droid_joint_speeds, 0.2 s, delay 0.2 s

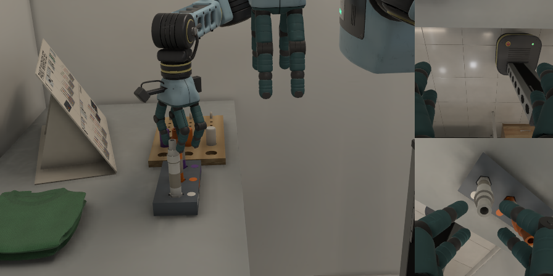R joints 72 14 -84 87 -108 91 -54, 449 9 150, 0 0 -100, 60 -80 0, 33, tips 18 -25 131, 19 25 131, -19 25 131, -19 -24 131. L joints 114 97 -83 132 -70 115 -51, 292 361 377, 0 0 -100, 0 -100 0, 112, tips 19 66 131, 19 -66 131, -19 -66 131, -19 66 131. Torso joints 792. Base. Camera 362 1048 560, 3 -93 -37, -100 -2 -4

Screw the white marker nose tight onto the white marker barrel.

[0.07, -0.06, -0.18, -0.21, 0.07, -0.20, -2.12, 0.71, 0.000, 0.000, 0.000, 0.000, 0.000, 0.000, 0.000, 0.000, 0.000, 0.000, 0.000, 0.000, 0.00, 0.00, 0.00, 0.00, 0.00, 0.00, 0.00, 0.00, 0.000, 0.000, 0.000, 0.000, 0.000, 0.000, 0.000, 0.000, 0.000, 0.000, 0.000, 0.000, 0.000, 0.000, 0.000, 0.00]
